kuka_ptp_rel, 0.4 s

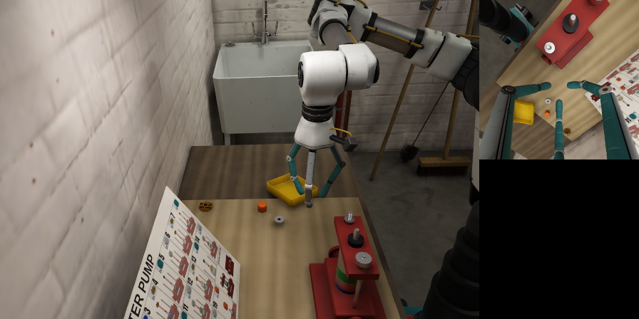R joints 112 20 -94 116 108 -85 79, 462 54 233, 0 0 -100, 96 27 0, 40, tips 0 -26 200, 23 13 200, -23 13 199. Torso joints 335. Camera 560 731 788, 7 -83 -56, -100 -5 -5

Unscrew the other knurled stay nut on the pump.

PTP_REL {A1 6.84, A2 -11.10, A3 0.72, A4 -6.11, A5 7.21, A6 2.76, A7 41.17}
GRIP(39.8)
